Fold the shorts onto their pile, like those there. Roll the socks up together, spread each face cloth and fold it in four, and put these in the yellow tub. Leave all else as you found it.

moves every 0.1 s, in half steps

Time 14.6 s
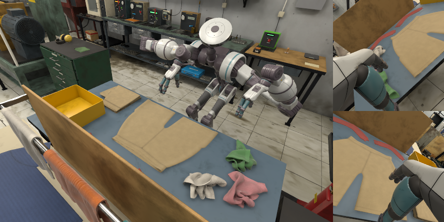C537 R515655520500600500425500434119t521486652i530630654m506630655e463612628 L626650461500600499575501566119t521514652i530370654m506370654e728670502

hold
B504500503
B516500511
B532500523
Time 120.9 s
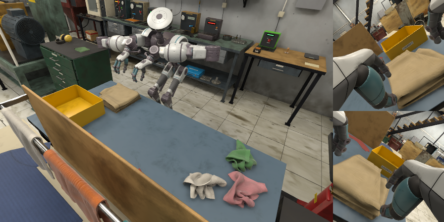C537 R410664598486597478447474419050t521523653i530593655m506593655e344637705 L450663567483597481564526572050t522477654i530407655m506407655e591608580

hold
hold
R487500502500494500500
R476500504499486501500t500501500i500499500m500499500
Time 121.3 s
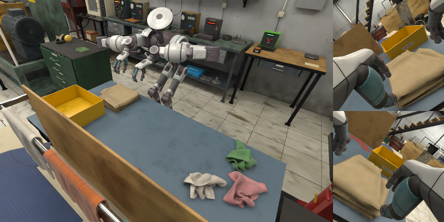C537 R409664598486597478449474418050t521523653i530593655m506593655e343637706 L450663567483597481564526572050t522477654i530407655m506407655e591608580

R459500507499478501500 L500500500
R451500510499474501500e472504585
R441502509497470500500t500501500i500499500m500499500
R439502508497466500500
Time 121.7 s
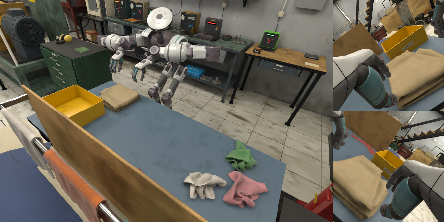C537 R399664600489596475465473410047t521524653i530592655m506592655e339638721 L450663567483597480564526572050t522477654i530407655m506407655e592609580

R436504505497464500500t500501500i500499500m500499500
R436504502494464500500t500502500i500498500m500498500
R438504501493466499500t500504499i500497499
R441504498493468499500t500501500i500498500e495504568
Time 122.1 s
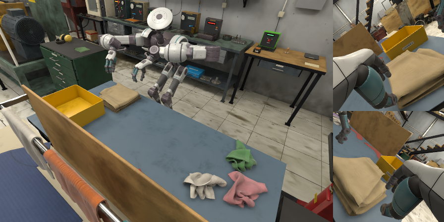C537 R389665600494596472485471405043t521526653i530589655m506590655e336641738 L450663567483597480564526572050t522477654i530407655m506407655e592609580

R442504493494468497500t500502500i500498500m500499500
R443506492494468497500i500499500m500499500
R443506489493468499500t500502500i500499500m500498500
R448508485493470499500t500501500
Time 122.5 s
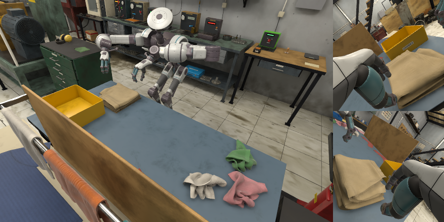C537 R377666598502594467509467406040t522528653i530588654m506588655e336642747 L450663567483597480564526572050t522477654i530407655m506407655e592609580

R449508483491470497500
R452510481493470496500t500501500i500499500m500499500
R450510479491470497500t500503500i500498500m500499500
R450514476491470497500t500501500i500499500m500499500e503526480
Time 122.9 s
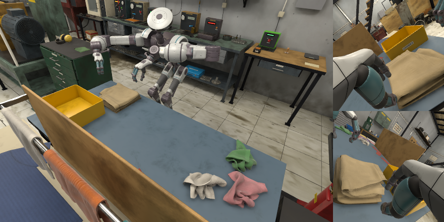C537 R368668594511593464528462412036t522530653i530586655m506587655e336645748 L450663567483597480564526572050t522477654i530407655m506407655e592609580

R449516475490470496500t500503500i500498500m500499500e504532470
R450518474491468494500t500501500i500499500m500499500
R452520469491468494500
R450522468491468494500m500499500
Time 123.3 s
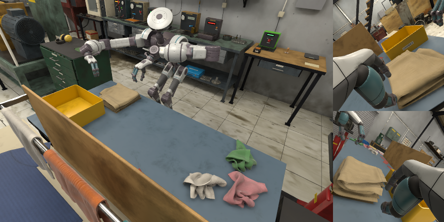C537 R359671588523590462545456422034t522531653i530585655m506586654e337653740 L450663567483597480564526572050t522477654i530407655m506407655e591609580

R452524466491468494500m500499500
R453526465491468494500t500501500i500499500m500498500e519536418
R456526462491468494500t500503500i500498500m500499500e523524408
R456528459490468493500t500501500i500499500m500499500e527516398
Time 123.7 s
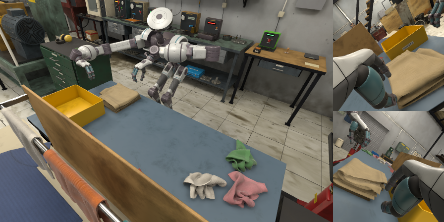C537 R350676582536585463558448438031t522533653i530584655m506584654e341661724 L450663567483597480564526572050t522477654i530407655m506407655e591609580

R461524462491472494500t500502500i500499500m500499500
R469524466494476494500t499500500
R479514473497482497500
R486510480499488499500
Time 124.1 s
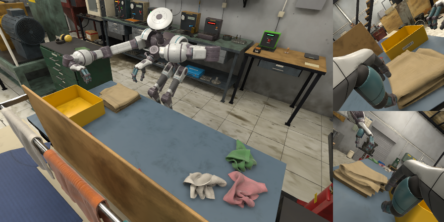C537 R344680576546582465564442449030t521533653i530583655m506583654e347663705 L450663567483597480564526572050t522477654i530407655m506407655e591609580

R493504490499494501500
hold
hold
hold
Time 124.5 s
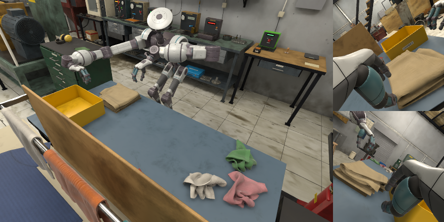C537 R344680575546582465566442452030t521533653i530583654m506583654e348662701 L450663567483597480564526572050t522477654i530407655m506407655e592609580

hold
R517500494504500504500t500499500i500501500m500501500
R535498490507500507500t500498500i500502500m500502500
R555496484509500511500t500497500m500503500
